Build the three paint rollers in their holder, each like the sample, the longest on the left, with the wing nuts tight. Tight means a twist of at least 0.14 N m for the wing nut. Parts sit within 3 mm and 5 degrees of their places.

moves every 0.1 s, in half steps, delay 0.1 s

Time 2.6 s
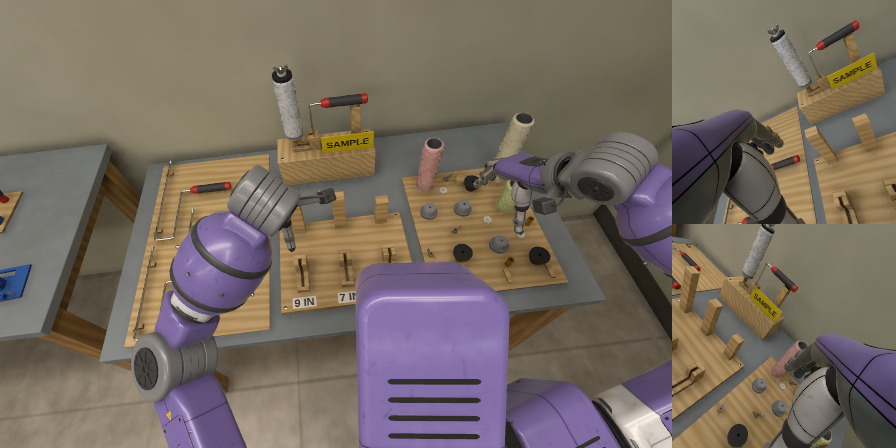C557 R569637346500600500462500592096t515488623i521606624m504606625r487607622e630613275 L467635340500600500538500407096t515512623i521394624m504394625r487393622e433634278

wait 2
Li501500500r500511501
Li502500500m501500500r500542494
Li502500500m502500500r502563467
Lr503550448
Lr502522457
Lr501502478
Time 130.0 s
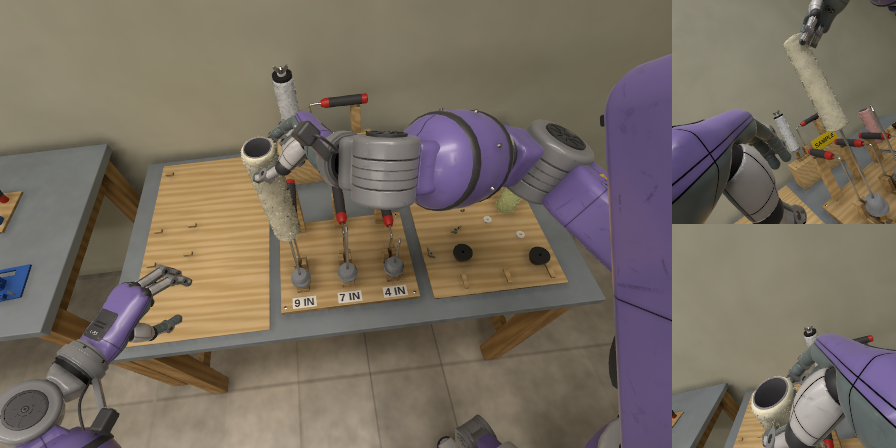C557 R469597338419558506507500600033t514515624i515581625m506545563r490542556e569598336 L426638302531581550480557420051t515486624i524420625m506421625r490460566e451633207

R498634500
R498634498
R500610500e518562492
R500584500e516542493
R500562500e511530494
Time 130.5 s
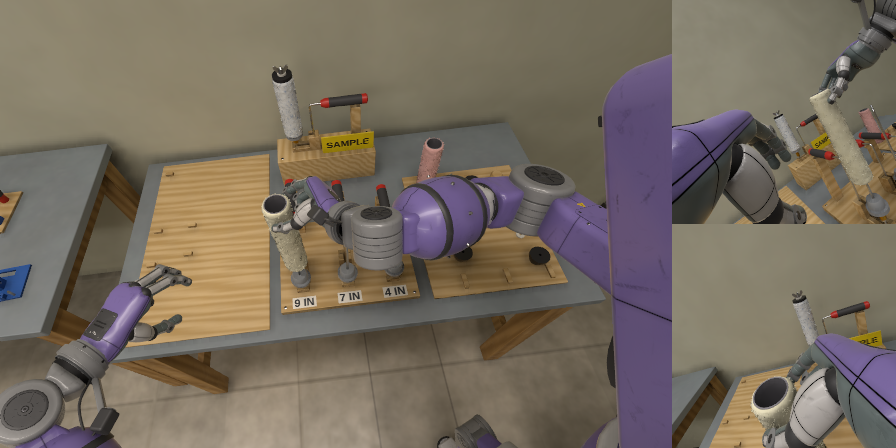C557 R469631338419558506507500600033t514515624i515581625m506545563r490542556e575621335 L426637302531581551480557421051t515486624i524420625m506421625r490460566e451633207

R500544500e507522495
R500524500
R500506500
hold
hold
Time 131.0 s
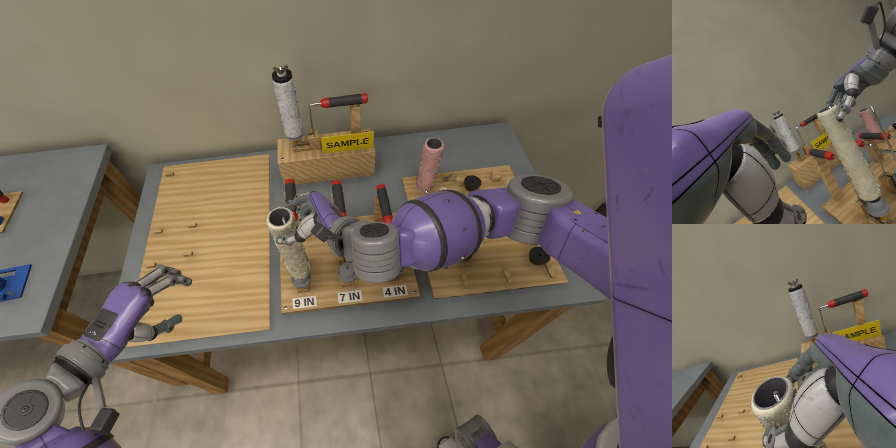C557 R469637338419558506507500600033t514515624i515581625m506545563r490542556e576624334 L426637302531581551480557421051t515486624i524420625m506421625r490460566e451633207

hold
R503500496500500502500
R506504493499500504500
R503508495
R500510498
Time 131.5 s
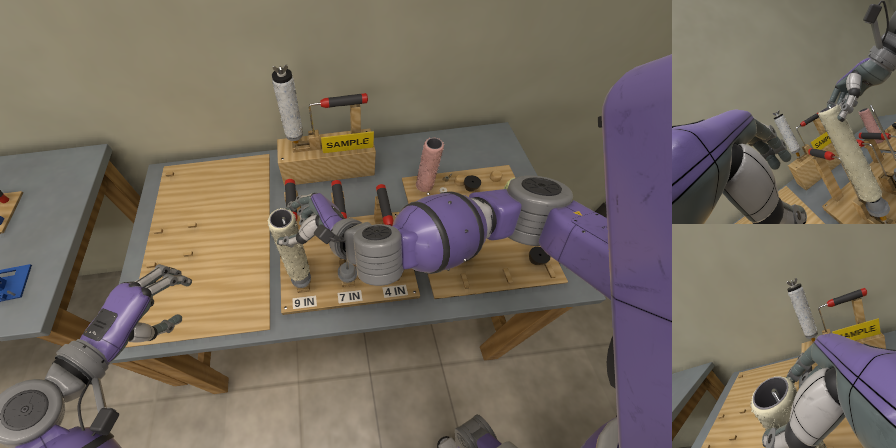C557 R470638337418557506508500600033t514515624i515581625m506545563r490542556e576625334 L426637302531581551480557421051t515486624i524420625m506421625r490460566e451633207

R500512500
R500512500
R500512500
R500512498
R500512498
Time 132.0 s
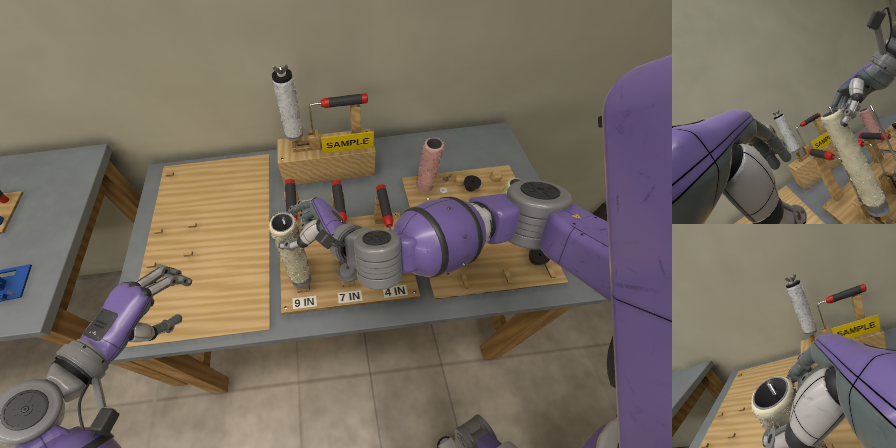C557 R469641337418556506508500600033t514515624i515581625m506545563r490542556e577627333 L426637302531581551480557421051t515486624i524420625m506421625r490460566e451633207

R500510500
R500510500
R500510500
R500506500
hold
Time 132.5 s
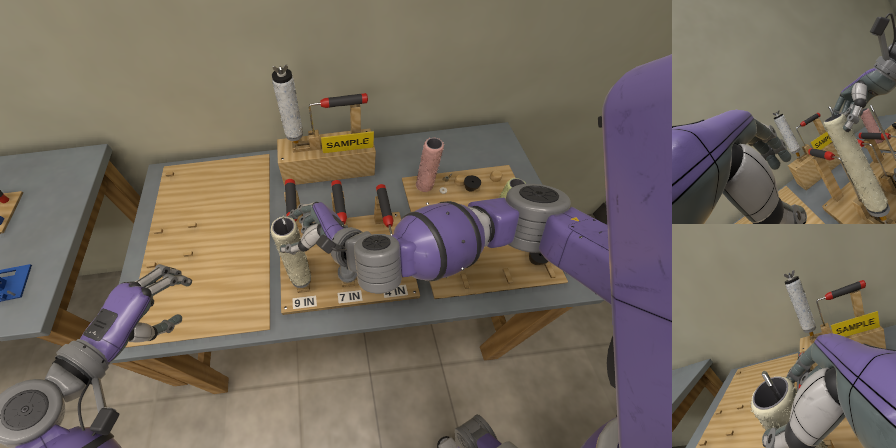C557 R469644337418556506508500600033t514515624i515581625m506545563r490542556e577629333 L426637302531581551480557421051t515486624i524420625m506421625r490460566e451633207

hold
Rt501511499i501489500
R500498500t500503500i500497500
Rt500499500i500501500
R504496501t500499500
R516488499t500498500i500502500e514490509
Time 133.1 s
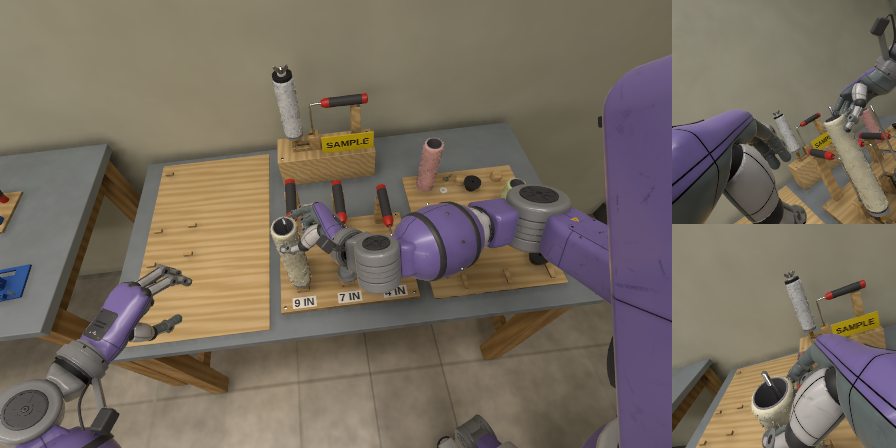C557 R469643337418556506508500600035t514514624i515582625m506545563r490542556e577629333 L426637302531581551480557421051t515486624i524420625m506421625r490460566e451633207

R533478499t500498500i500502500e528486514
R555464501t500493500i500506500m500499502r500499502e545484520
R576456508500502500500t500489500i500509500m500499506r500499505e562482525
R595452524500504500500t501491500i500507500m500498507r500499505e582478527
R606454541500506500500m500499507r500499506e599474523
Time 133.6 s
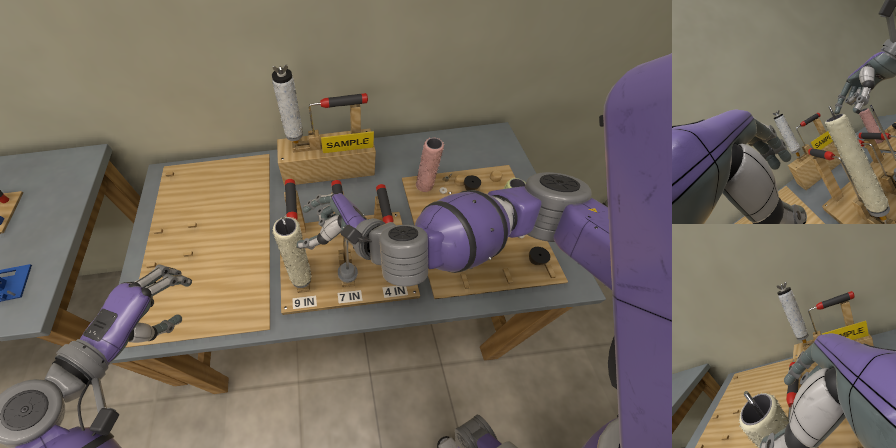C557 R483635338418556507508500600048t514505625i515591626m506543567r490541560e591624338 L426638302531581551480557421051t515486624i524420625m506421625r490460566e451633207

R610464560500506500500m500500505r500499505e615472516
R608478572500506498500t500499500m500501504e622474505
R604492579498506498500e622478493
R597504582498506500500e616478483
R595524585500508500500e610482474
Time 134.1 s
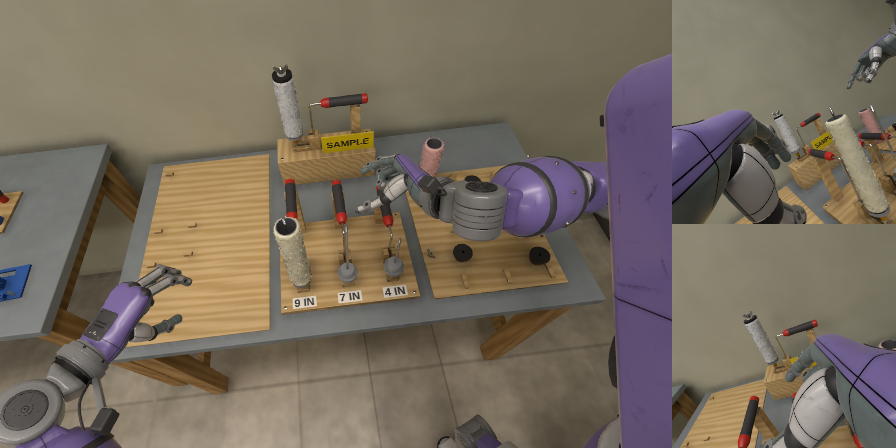C557 R512629356418557511514500599052t515501624i515592625m506543574r490540565e623617338 L426637302531581551480557421051t515486624i524420625m506421625r490460566e451633207

R589538584e597490467
R586546585500506500500e585492465
R583554583e568490467
R578556584500504500500e555488471
R578560586500504498500
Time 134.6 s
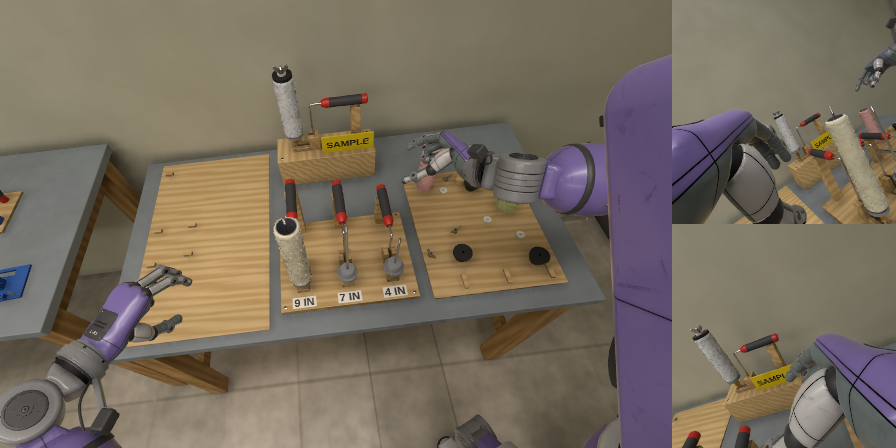C557 R533638377419557515519500598052t515501624i515592625m506543574r490540565e641615331 L426637302531581551480557421051t515486624i524420625m506421625r490460566e451633207

R578560586
R578560586500504500500
R578560588
R574560585
R573560583500502498500e491504506
